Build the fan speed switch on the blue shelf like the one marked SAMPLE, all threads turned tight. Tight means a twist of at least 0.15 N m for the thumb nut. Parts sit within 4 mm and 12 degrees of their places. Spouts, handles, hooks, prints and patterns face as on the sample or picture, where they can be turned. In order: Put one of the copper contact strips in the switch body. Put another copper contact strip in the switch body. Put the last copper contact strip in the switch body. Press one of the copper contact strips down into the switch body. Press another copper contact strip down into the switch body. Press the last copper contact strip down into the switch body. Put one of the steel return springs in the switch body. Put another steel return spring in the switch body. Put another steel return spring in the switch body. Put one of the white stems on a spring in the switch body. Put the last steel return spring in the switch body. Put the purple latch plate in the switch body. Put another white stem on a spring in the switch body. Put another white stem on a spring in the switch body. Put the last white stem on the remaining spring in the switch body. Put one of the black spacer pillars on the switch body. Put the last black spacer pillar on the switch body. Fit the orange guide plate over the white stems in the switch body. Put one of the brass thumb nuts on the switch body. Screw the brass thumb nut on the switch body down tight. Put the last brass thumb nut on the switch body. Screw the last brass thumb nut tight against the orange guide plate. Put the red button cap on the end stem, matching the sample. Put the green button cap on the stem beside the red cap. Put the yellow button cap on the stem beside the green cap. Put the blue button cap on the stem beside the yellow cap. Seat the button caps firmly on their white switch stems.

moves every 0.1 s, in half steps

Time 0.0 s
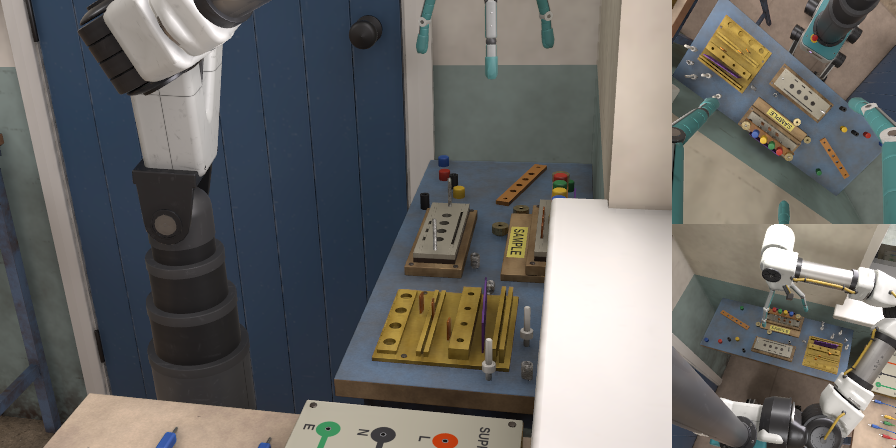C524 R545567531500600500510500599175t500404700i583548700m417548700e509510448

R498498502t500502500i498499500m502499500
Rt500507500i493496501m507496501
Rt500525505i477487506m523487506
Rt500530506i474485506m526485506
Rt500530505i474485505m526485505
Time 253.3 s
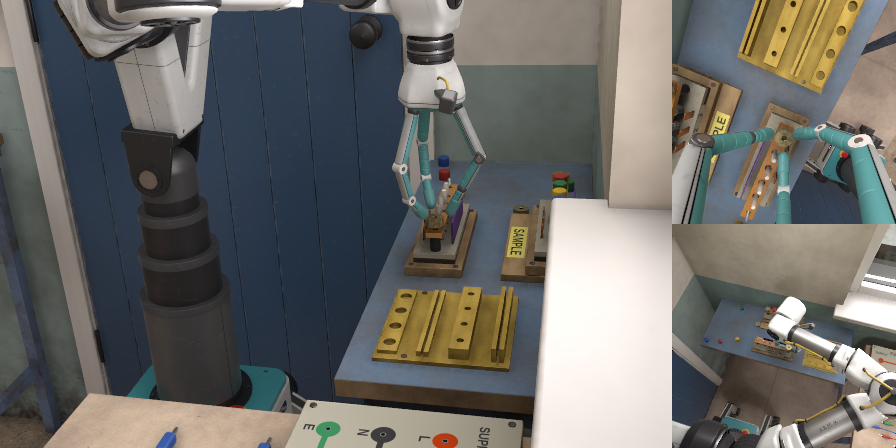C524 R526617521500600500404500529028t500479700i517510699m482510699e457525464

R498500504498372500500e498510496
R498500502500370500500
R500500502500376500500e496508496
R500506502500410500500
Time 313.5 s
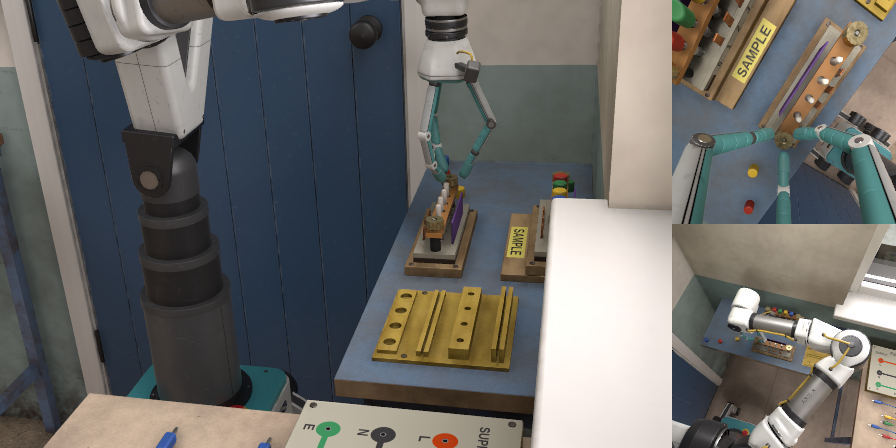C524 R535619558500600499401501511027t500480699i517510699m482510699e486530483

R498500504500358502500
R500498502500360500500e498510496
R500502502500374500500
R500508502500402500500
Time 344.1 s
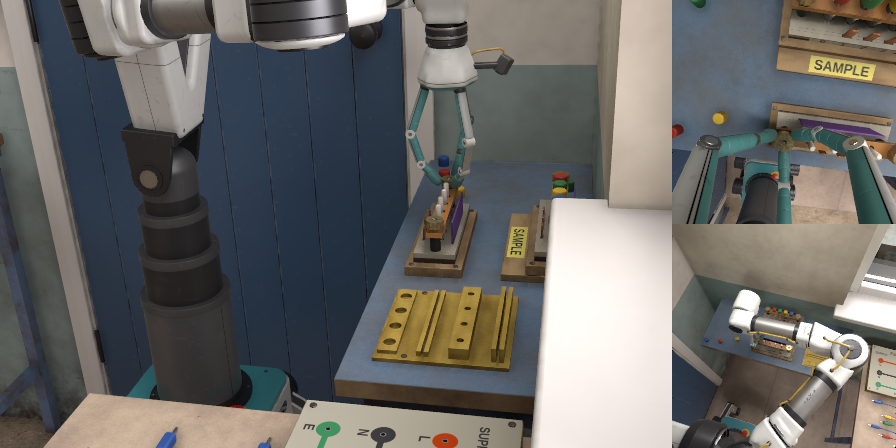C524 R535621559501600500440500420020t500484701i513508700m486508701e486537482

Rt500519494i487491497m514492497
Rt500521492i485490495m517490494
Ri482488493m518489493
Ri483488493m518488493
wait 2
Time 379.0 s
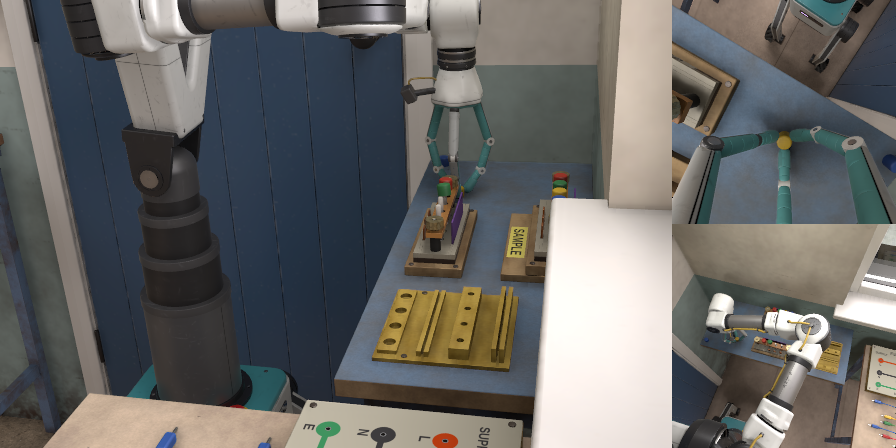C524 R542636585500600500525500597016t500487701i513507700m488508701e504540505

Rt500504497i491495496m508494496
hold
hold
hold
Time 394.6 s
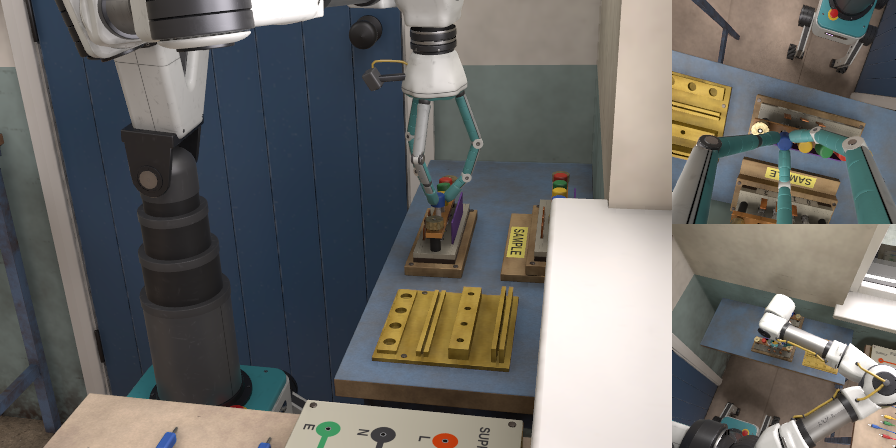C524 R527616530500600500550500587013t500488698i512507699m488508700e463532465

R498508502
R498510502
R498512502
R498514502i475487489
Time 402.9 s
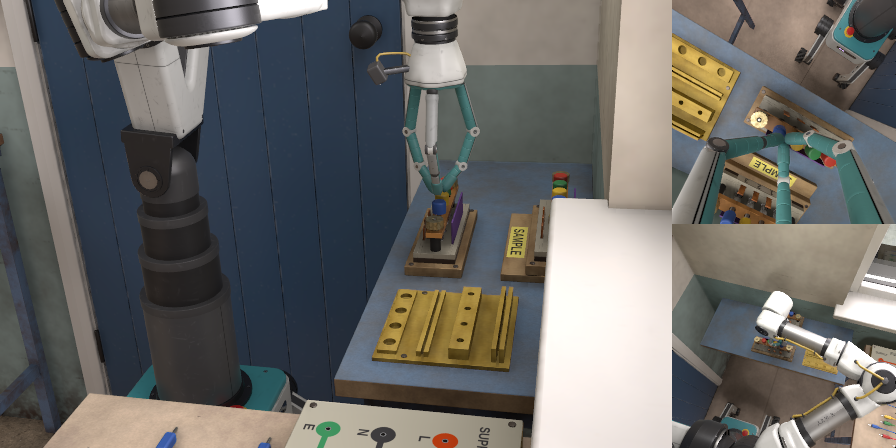C524 R528613532500600500525500597001t500493700i505504702m494503699e465531466

R509496540e524490515
R507506530m501500501
R502512518
R500516508
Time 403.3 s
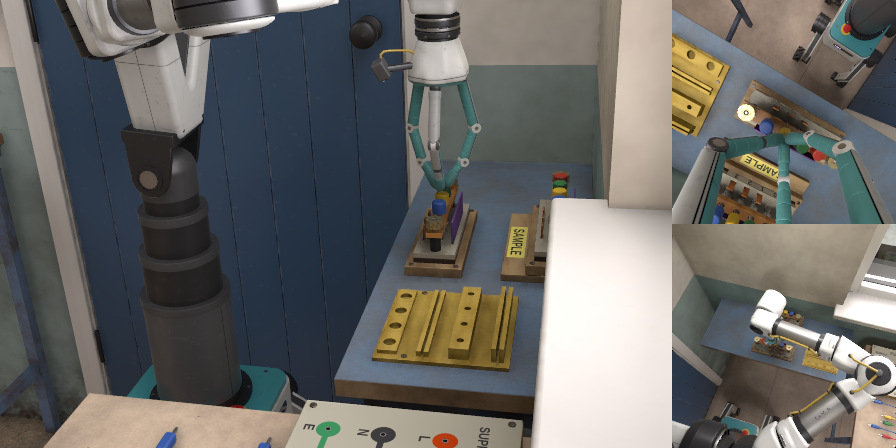C524 R529614537500600500525500597001t500493700i505504702m494504700e469530469

R500518504
R498516502
R498514504
R498516502
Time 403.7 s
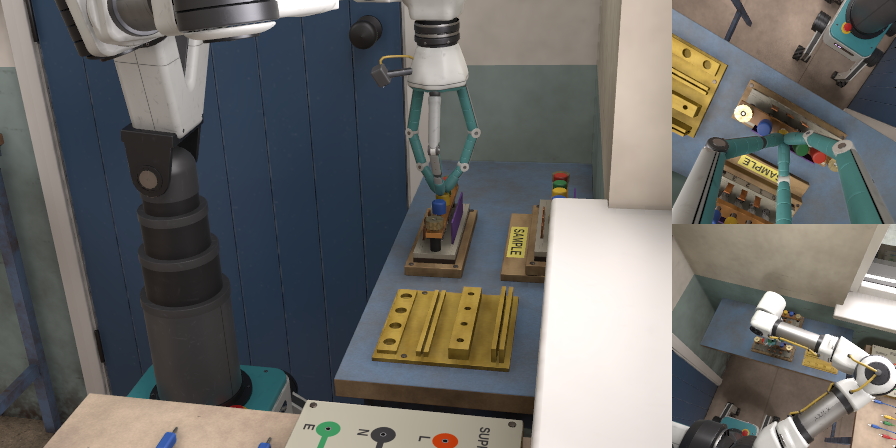C524 R529616537500600500525500597001t500493700i505503701m494503700e470531469

R500518502
R500520500
Rm502500500
R498520500t500502499m502500499
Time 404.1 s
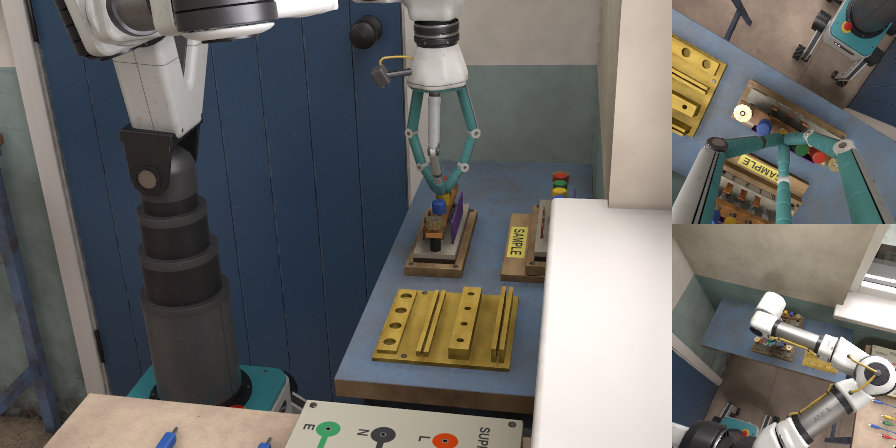C524 R530616537501600500525500597000t500493700i505503701m494503700e470531469

Rm503500499
Rt500503499m503500499
Ri500501501m504500500
hold
R498516500
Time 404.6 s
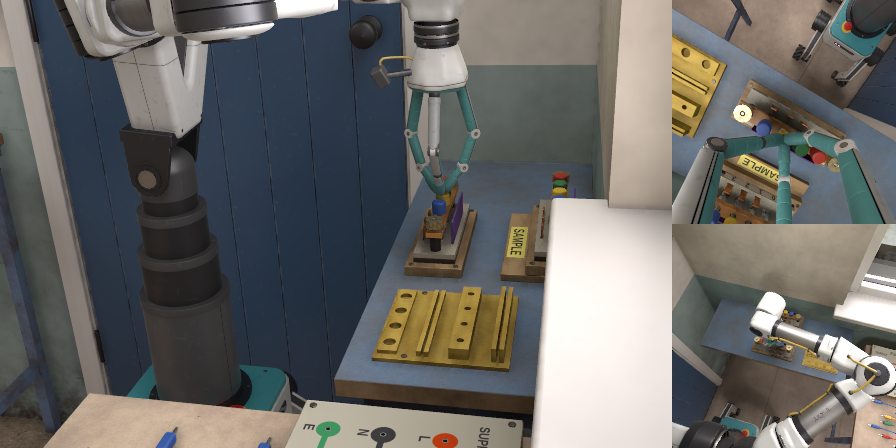C524 R529616537500600500525500597000t500494699i506504701m496503699e470531469

R498502502t500500501m498500501
R498488502t500500502m496499502
R500478510m494499502
R501472520i499500500
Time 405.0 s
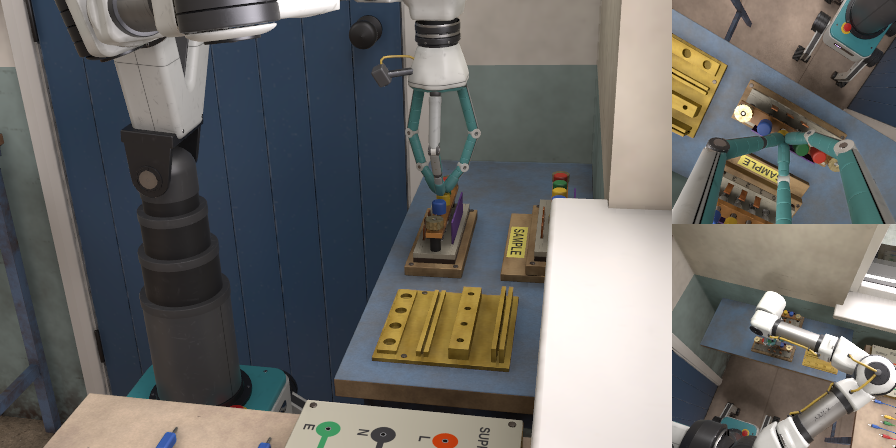C524 R530615537500600500525500597002t500493701i506504701m493503700e470531469

R505476536m499500500
R507488544t500500499m503501499e525486521
R507502538
R503512524
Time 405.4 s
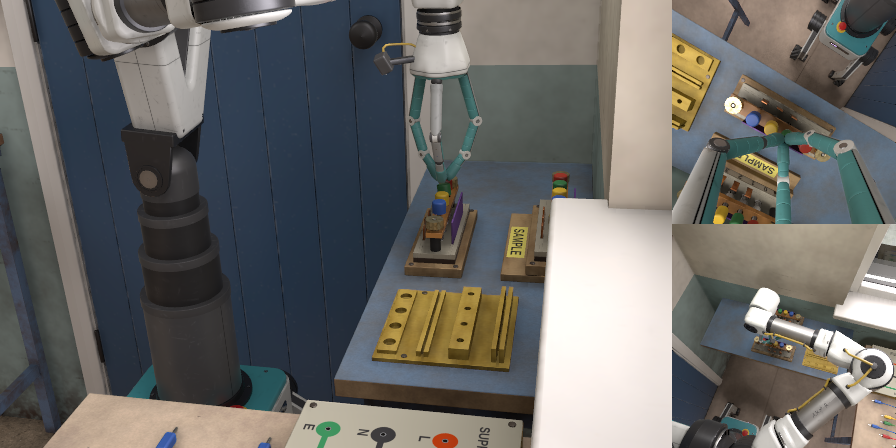C524 R531613542500600500525500597002t500493700i506504701m493504700e474529472

R500516510
R500518504
R500514502
R498514502
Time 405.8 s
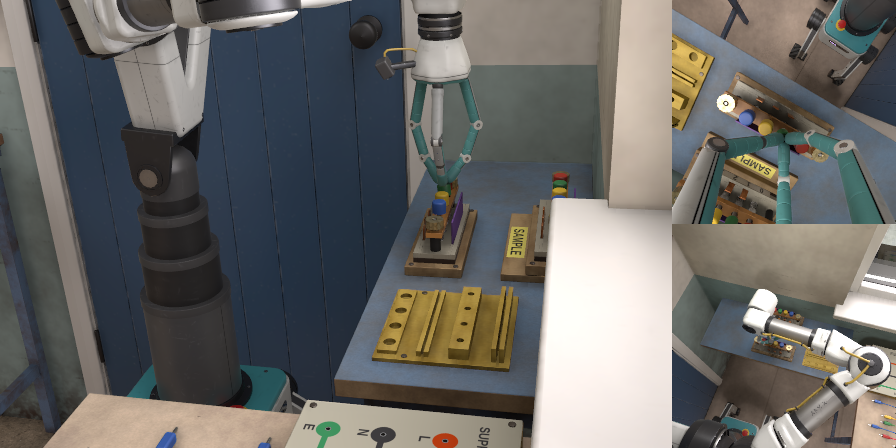C524 R531615544500600500525500597002t500493700i506505701m494503699e475529473

R498516502t500502499m502499500
R498520500
R498522500t500503499i500500501
R498526500t500504498m503500501
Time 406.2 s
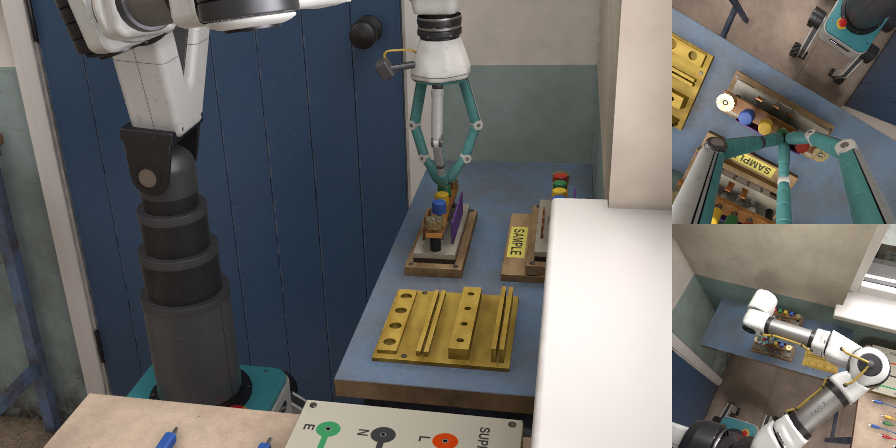C524 R531615544501600500525500597002t500492700i507505701m494503699e475530473

Rt500505499
hold
hold
R496512500
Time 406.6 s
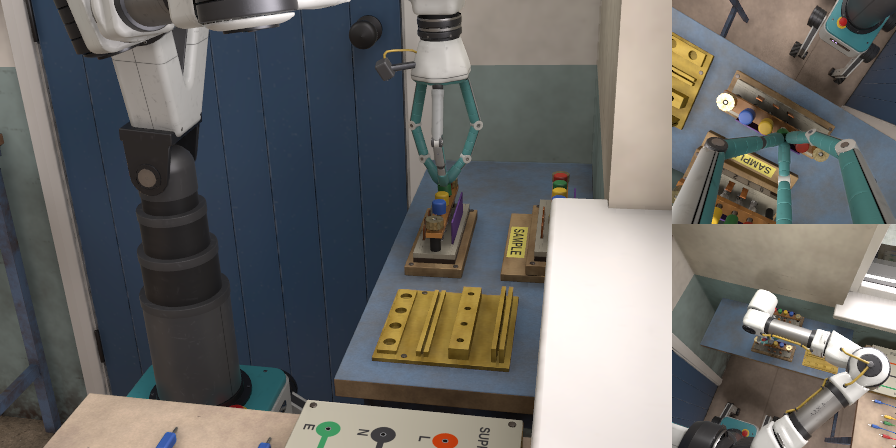C524 R532615544501600500525500597002t500493699i508505701m495503699e475530473

R496500502
R498488506
R498480512t500500499m499500500
R501478526t500499500i499500500m498499500
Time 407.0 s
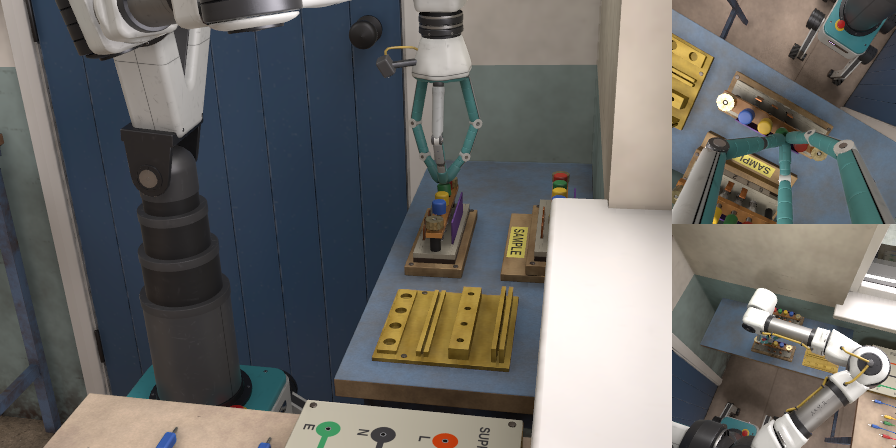C524 R531614544500600500526500597001t500494699i507505702m495504700e475530473

R503482538
R505494540m500499499
R503506532
R501512520m501500500
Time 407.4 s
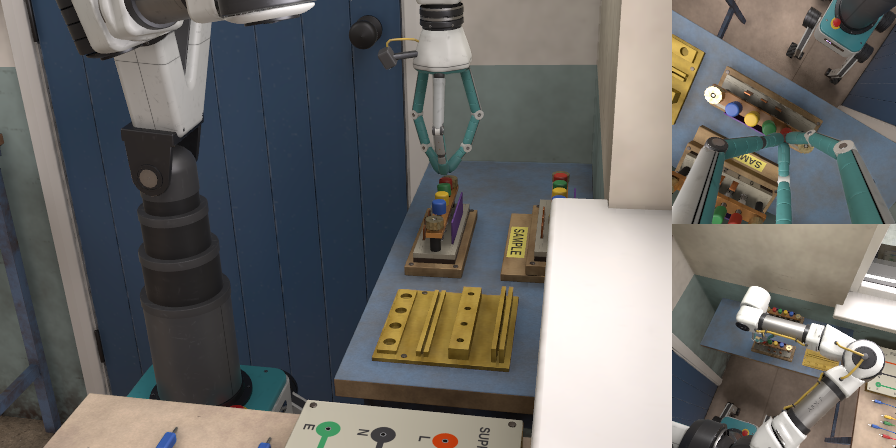C524 R532613549500600500525500597002t500493700i507505702m494503699e479529476

R500516510e504502502
R500516504e500506498
R500516502e500508498
R500514504e500508498
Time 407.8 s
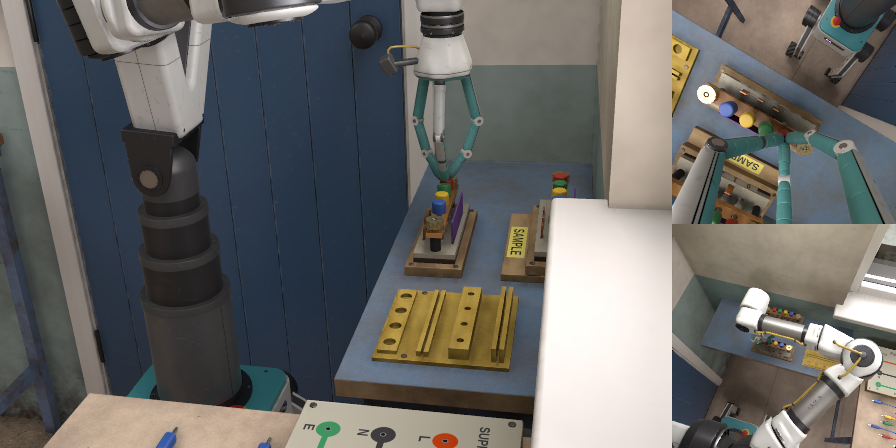C524 R533616550500600500525500597002t500493700i507505702m495504700e480529477

R500514504
R498516502
R498518502t500502500m499500500
R498518502t500503500m498500501
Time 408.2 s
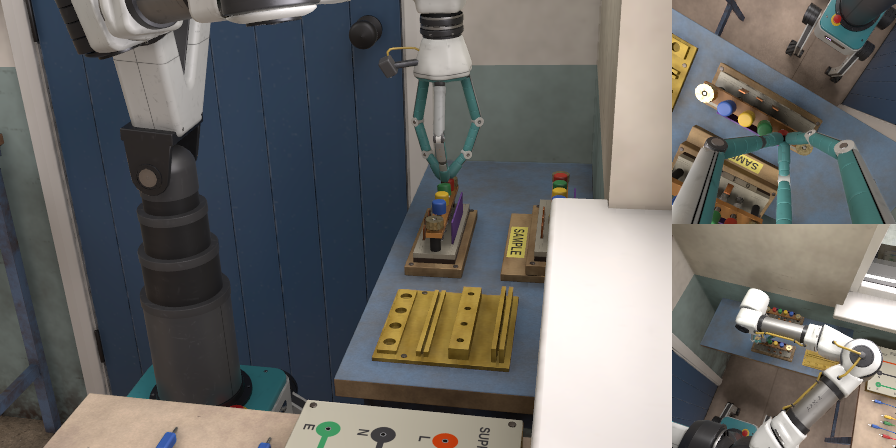C524 R533616550501600500525500597002t500492700i506505702m495503699e480529477

Rt500505499m497500502
Rt500506498m496501502
Rt500507497m495501503
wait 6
R498502500
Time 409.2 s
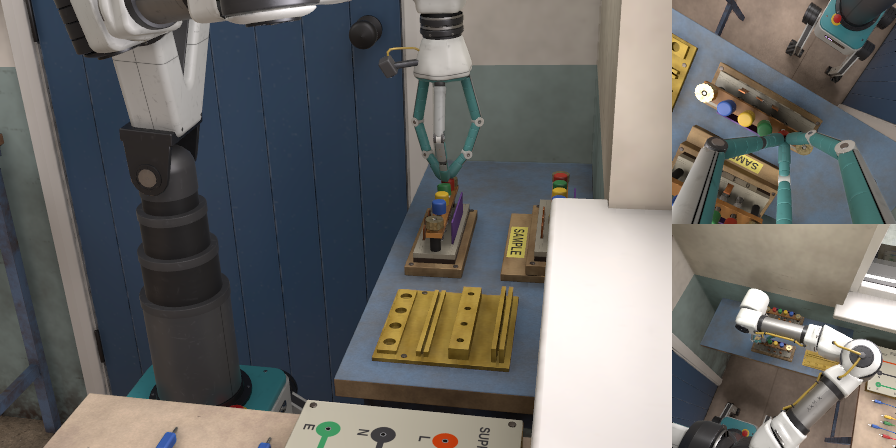C524 R533616550501600500525500597001t500493699i506506702m496503699e480529477

R498486500
R498472500
R498460502t500498501m500499500
R498464502
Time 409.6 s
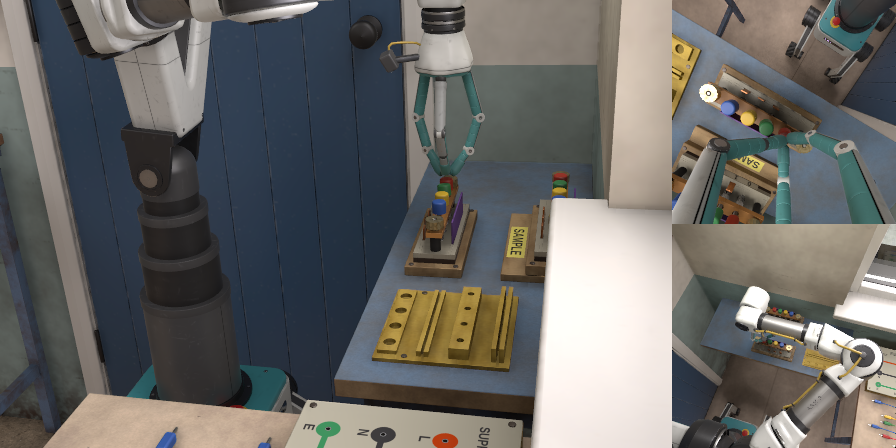C524 R533614550500600500525500597002t500498698i507506702m491505701e479528477

hold
R498490502
hold
hold
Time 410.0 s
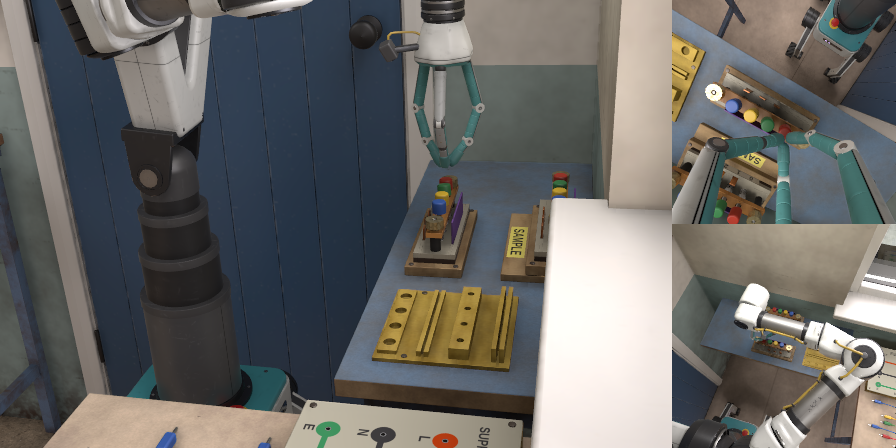C524 R533611550500600500525500597003t500494699i507506702m493503700e479527477

hold
Rt500491500i507502497m494504499
hold
Ri506502498m494504500
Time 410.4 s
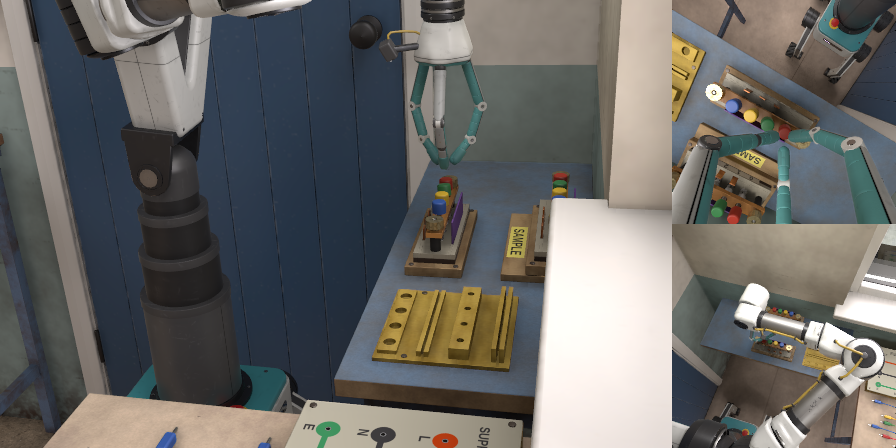C524 R533610550500600500525500597016t500486700i512507700m488507699e479527477

hold
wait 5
Rt500509500i492496500m508496500
hold
hold
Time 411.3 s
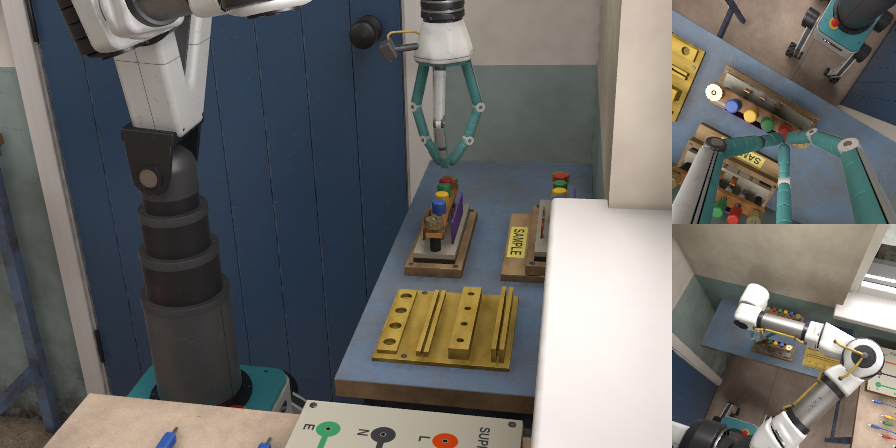C524 R533611550500600500525500597002t500493700i507504700m494504700e479527477

hold
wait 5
R494502488
R491508474
R489512462
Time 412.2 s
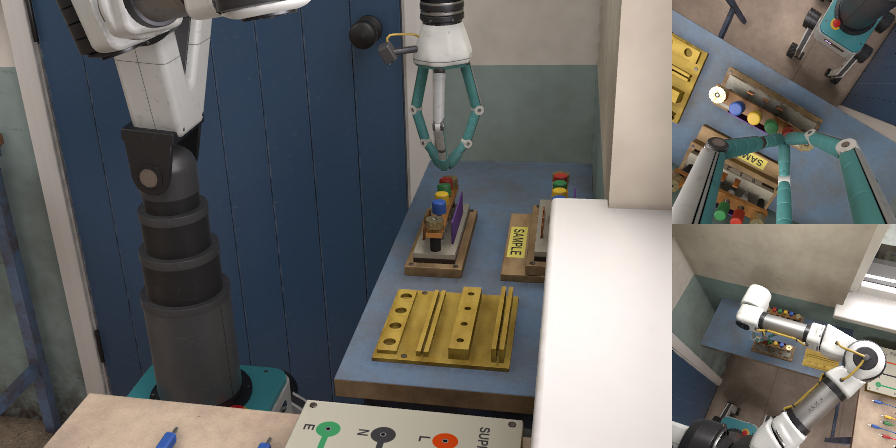C524 R532611548500600500525500597001t500493700i506504700m494504700e478527476

R489516464
R493518476
R494520488
R498518498
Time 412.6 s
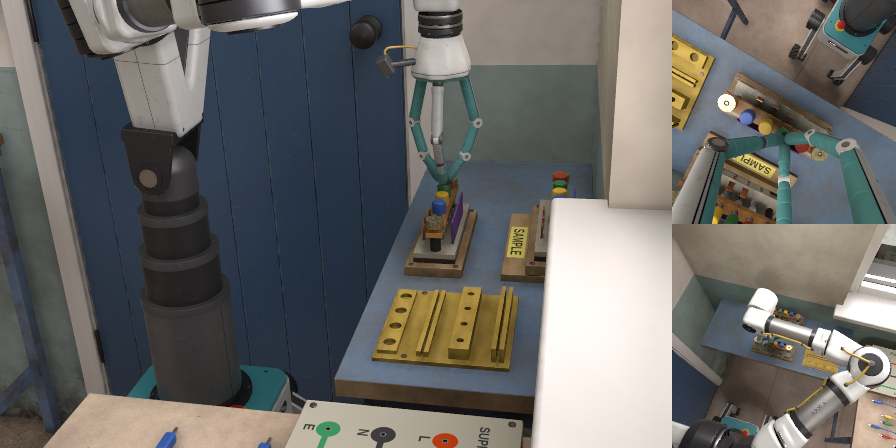C524 R531615543500600500525500597001t500493700i506504700m494504700e475530473

R500516502500500500500
R500512502
R498514502m500499500
R498516502m499499501
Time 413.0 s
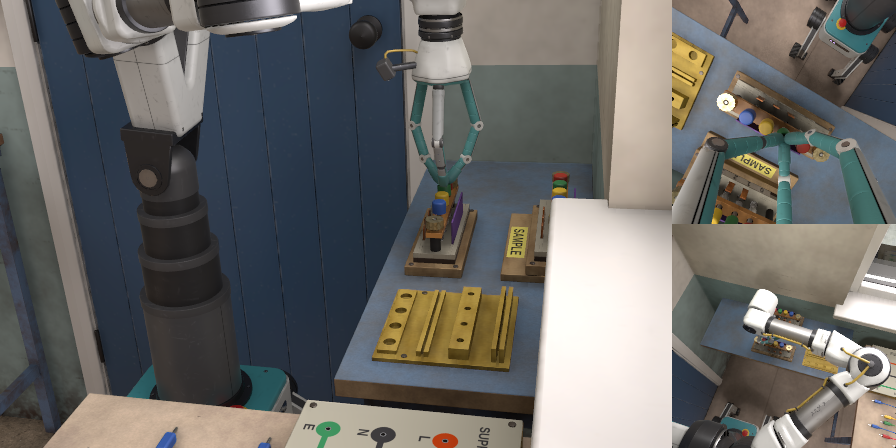C524 R532615543500600500525500597001t500493700i506504700m495503699e475531473

R496520502t500502499i499499499
R496522502t500503500i498499500m498499502
R496524502t500504500i498498500e500508498
Rt500505500i497498501
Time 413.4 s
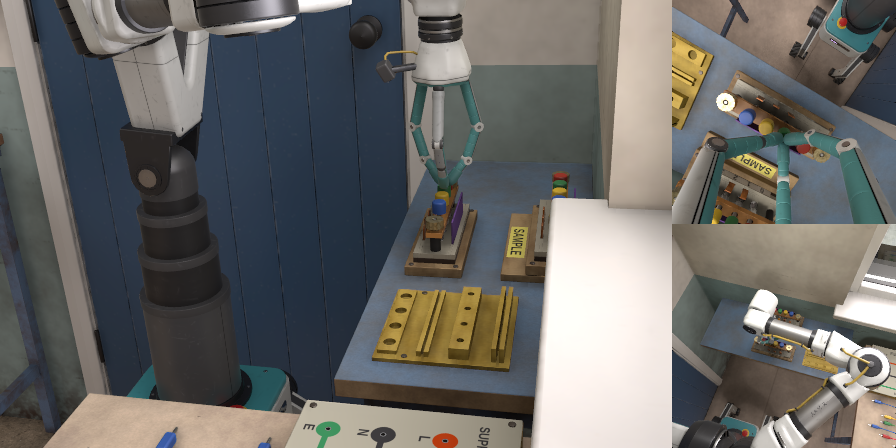C524 R532616543501600500525500597001t500492700i505503699m494503699e475531473

R496522504
hold
Rt500502499i502501501m502501500
Rt500503497i503502501m503502499
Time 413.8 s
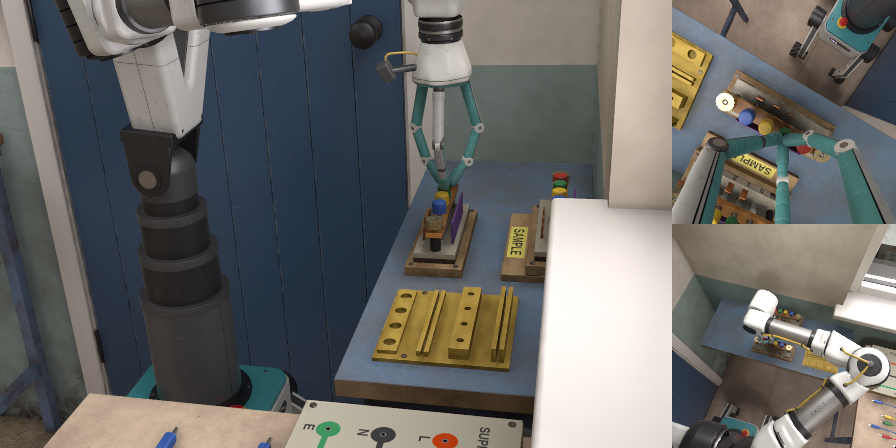C524 R532616543501600500525500597000t500492701i504502699m493502700e475530473

Rt500505496i506503502m505503498
R494516502t500506496i507504503m507503499
R494502502t500507497i508504505m508503500
R496490504t500506499m508503501
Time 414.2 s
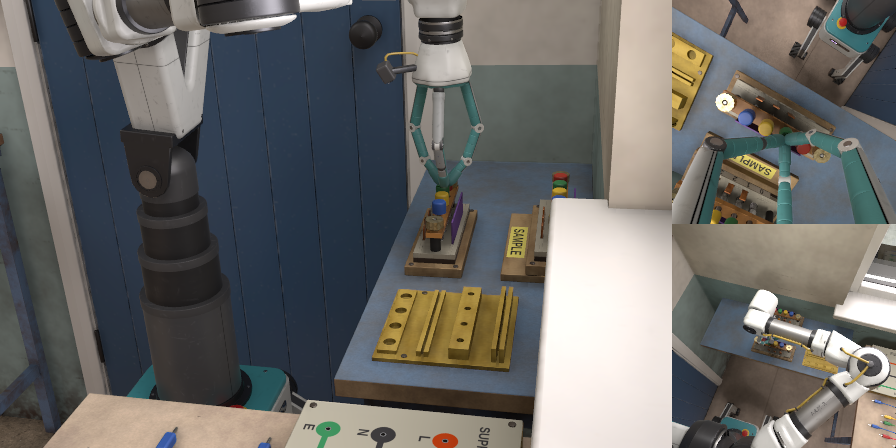C524 R532616543500600500525500597000t500496697i506504699m496505699e475531473

R498480510
R500474518t500497502m498497500
R503474532i503501501
R507484542
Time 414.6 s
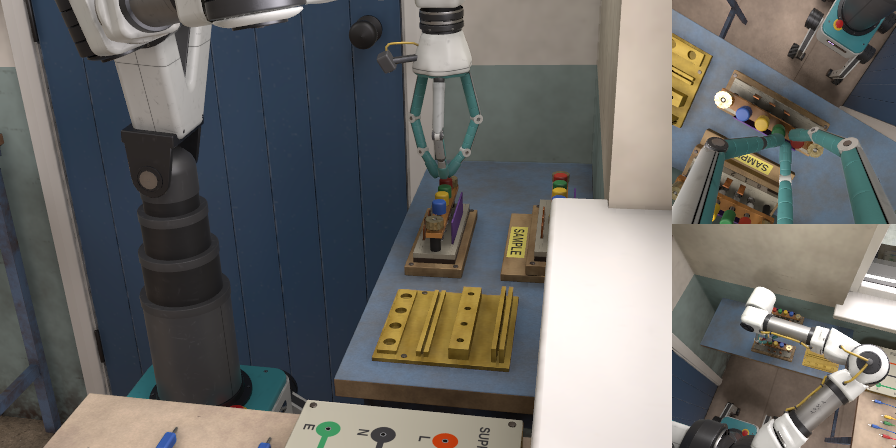C524 R532613545500600500525500597005t500494699i512506702m495505700e476529474

R507498540i501501501
R505510528
R502516516
R500518506
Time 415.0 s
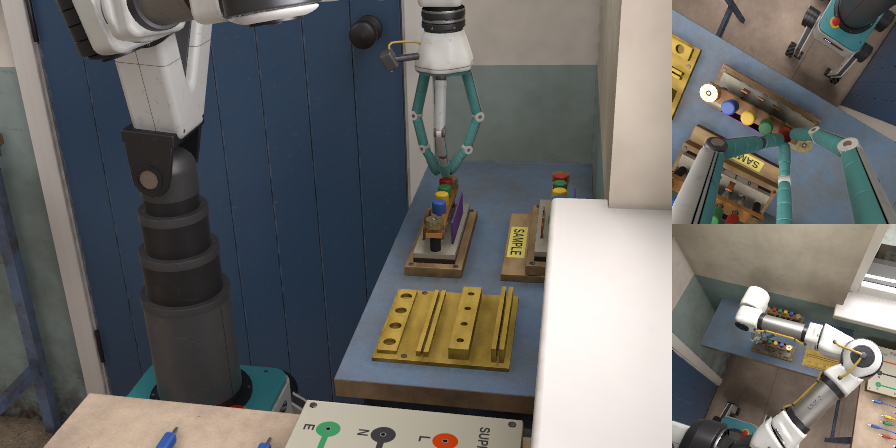C524 R533614550500600500525500597006t500493699i513507703m494504700e480529477

R498518504
R498516504e500502500
R498514504e498506496
R498514502m499499500e500508498
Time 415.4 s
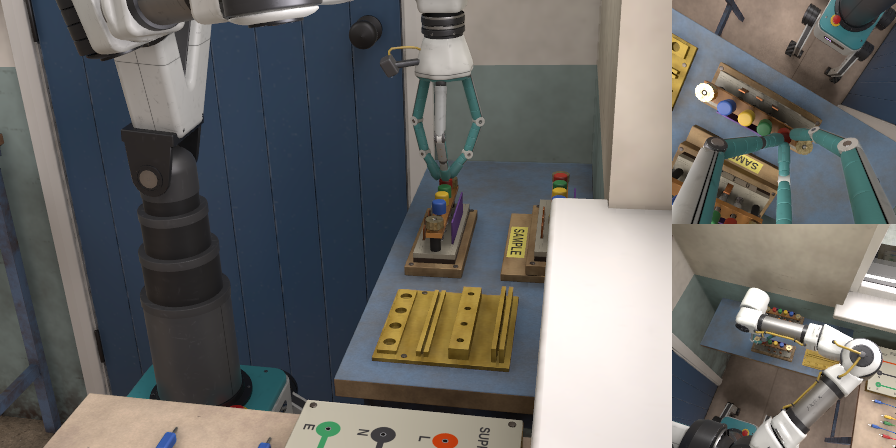C524 R533616550500600500525500597006t500493699i513507703m495503699e480529477

R498516502t500501501m499500501e500508498
R498518502e500508498
Rt500502502m498500502e500508498
Ri501500500m497499503
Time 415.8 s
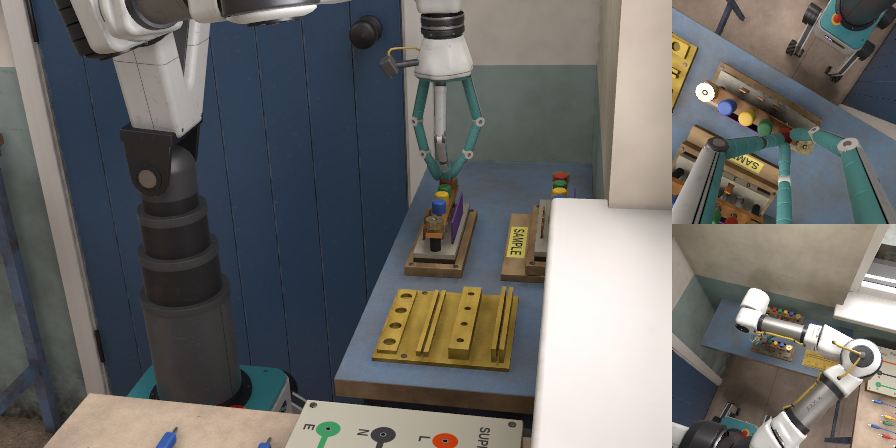C524 R533616550501600500525500597006t500494700i513508704m495504699e480529477

hold
R496520504m496498503
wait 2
R496508502
R496496502
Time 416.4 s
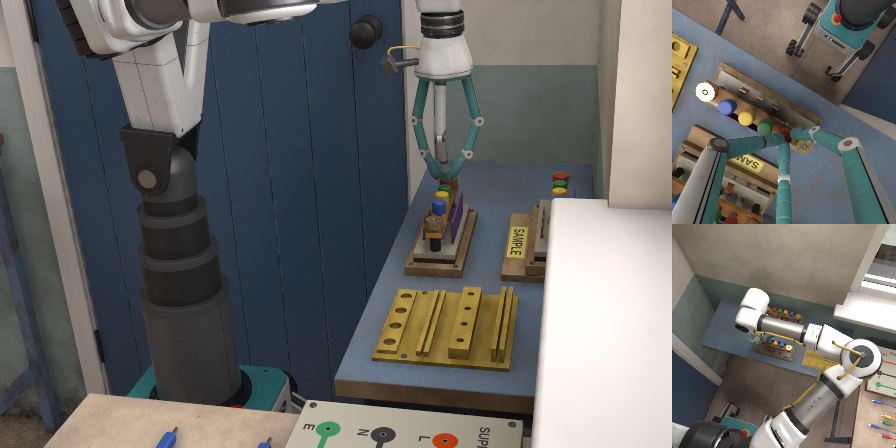C524 R533616550501600500525500597006t500493701i514508704m495503700e480529477

R496482502
R496474500t500500497m499500498
R498474500m499501497
R498480502t500500499m502501497
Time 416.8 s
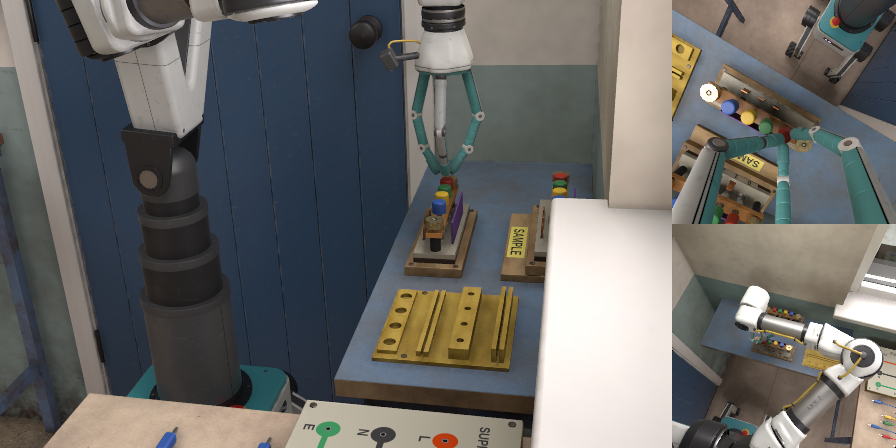C524 R533613550500600500525500597007t500494699i514508704m493503699e479528477

Rt500500501m501500500
hold
hold
hold
Ri491496496
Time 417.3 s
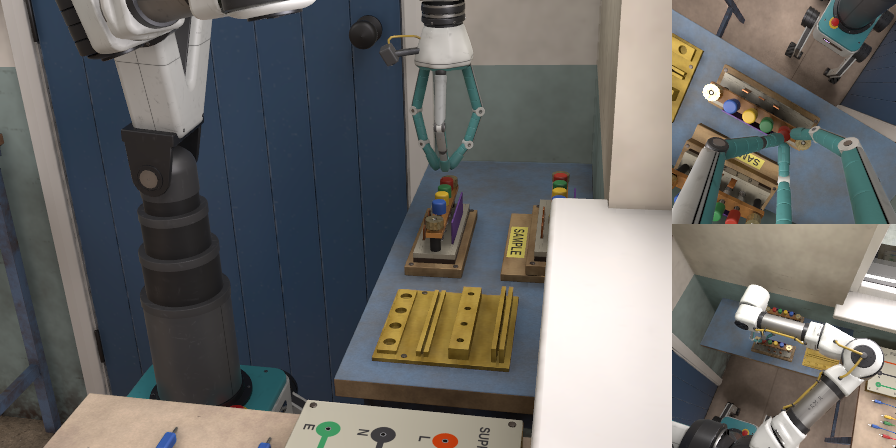C524 R533612550500600500525500597007t500493700i514508703m494504700e479527477

hold
hold
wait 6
R498492502
R498488502
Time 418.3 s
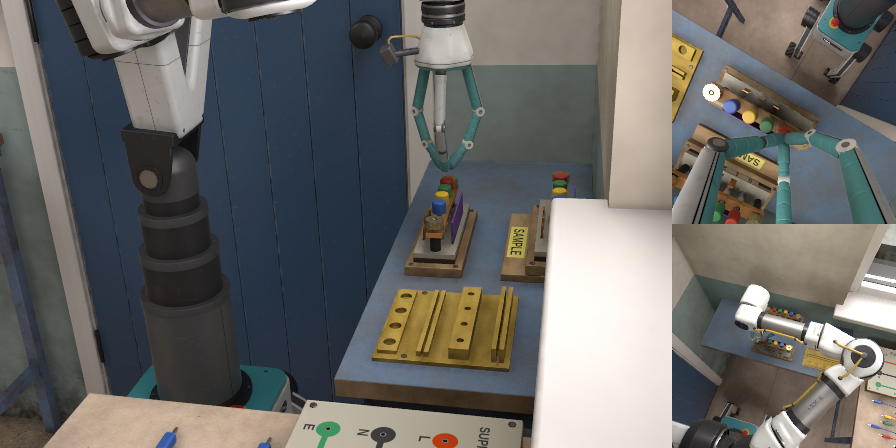C524 R533612550500600500525500597002t500493700i506504700m494504700e479527477

hold
R498492502
hold
hold
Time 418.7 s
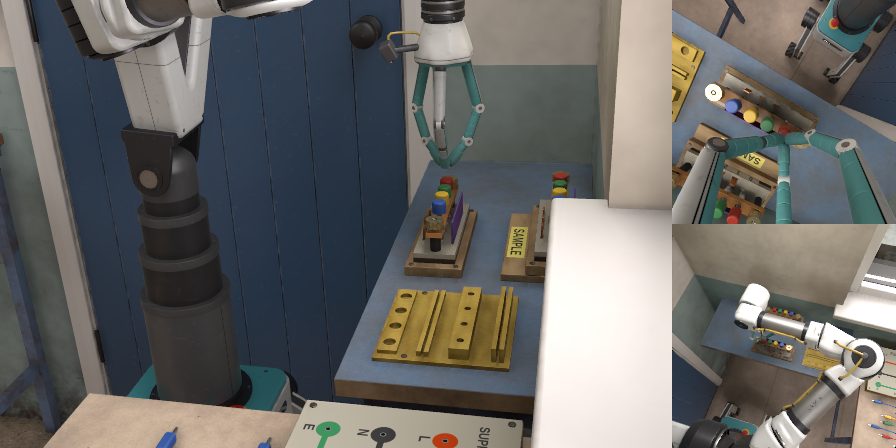C524 R533611550500600500525500597002t500493700i506504700m494504700e479527477

hold
Rt500491500i507504500m493504500
hold
hold
hold
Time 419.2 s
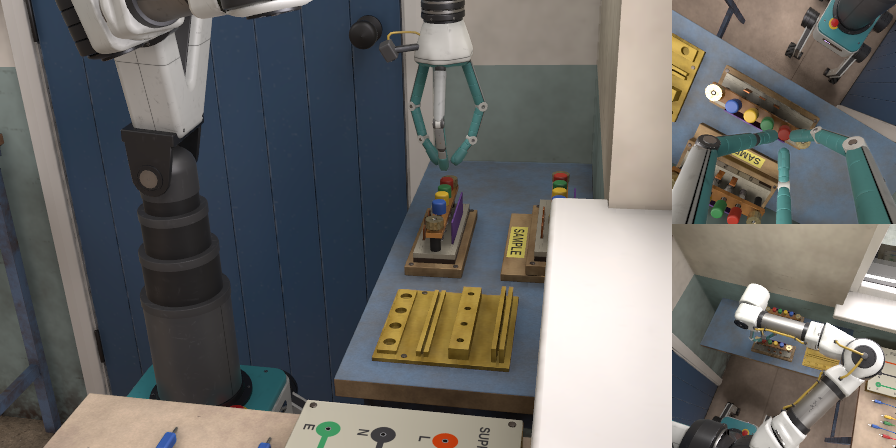C524 R533611550500600500525500597017t500485700i512508700m487507700e479527477

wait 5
Rt500509500i493495500m508496500
hold
hold
hold
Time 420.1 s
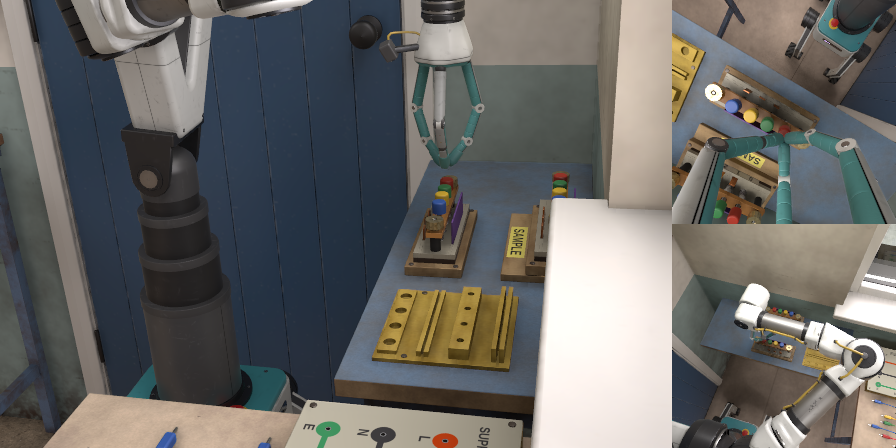C524 R533611550500600500525500597002t500493700i506503700m494504700e479527477

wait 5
R500506504
R502514504
R502520504
R500520502
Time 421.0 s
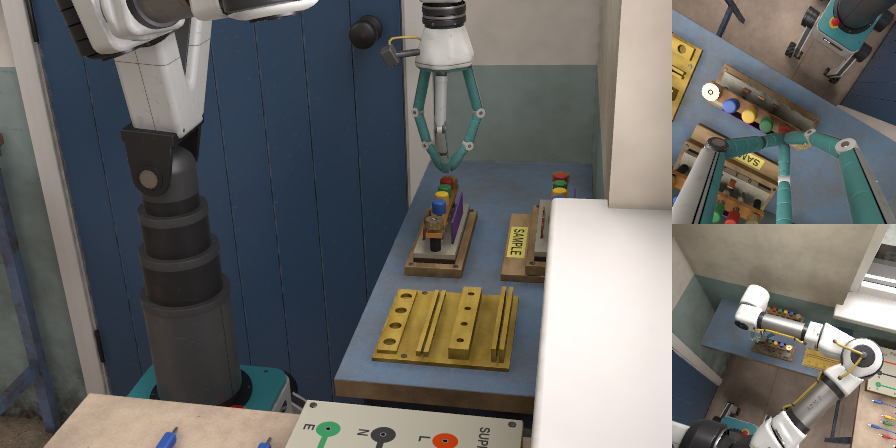C524 R533613550500600500525500597002t500493700i506503700m494504700e480528477

R500518502
R498516502
R498514504
R498514504
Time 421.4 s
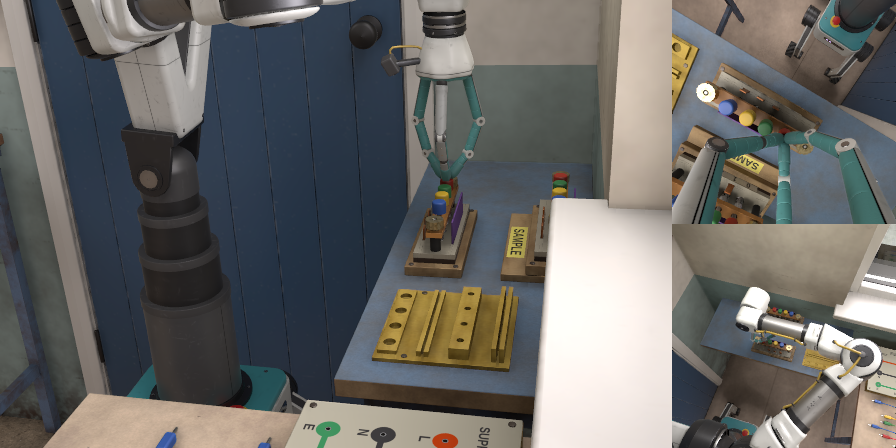C524 R533616550500600500525500597002t500493700i506503700m494504700e480530477

R498512504
R498514502i499500500m500499500
R498518502i499501500
R498520502t500502499i499502500
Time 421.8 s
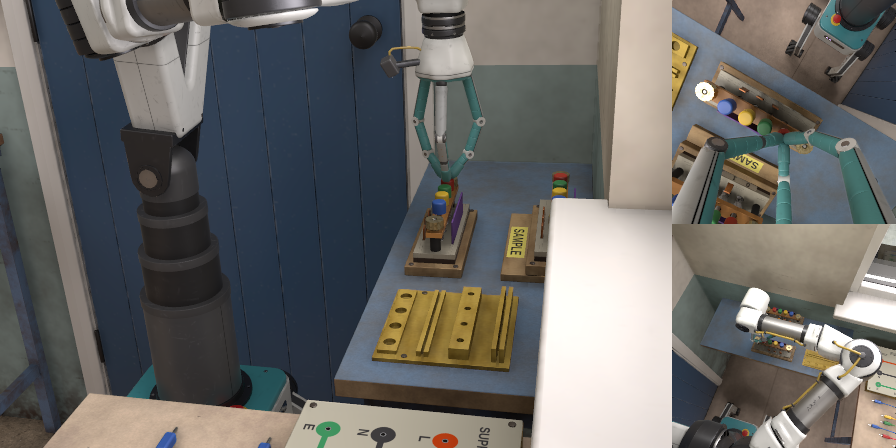C524 R533616550501600500525500597001t500492700i506502699m494503699e480530477

Rt500504498
Rt500505498i498503501
Rt500506498i498504502
hold
hold
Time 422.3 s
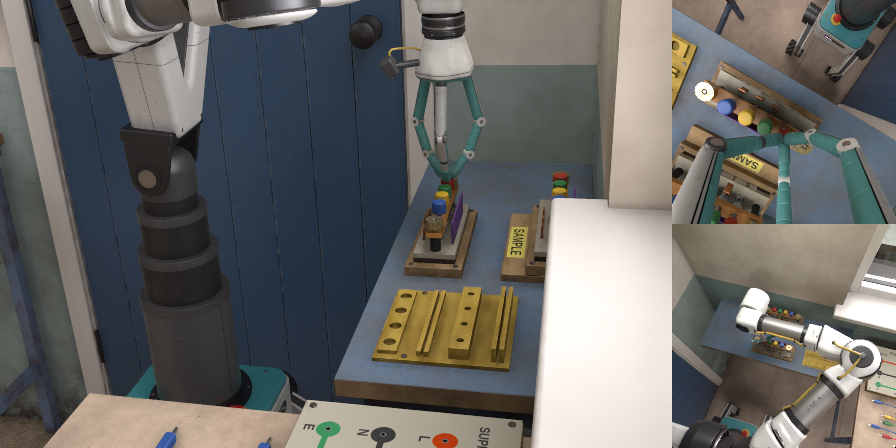C524 R533616550501600500525500597000t500493699i505503698m495503699e480530477

hold
Rt500501501i502500502m500500502
R496510502t500502501i502501503
R496494502i503501503m499500503
R496478502t500504500i503502504e494484500
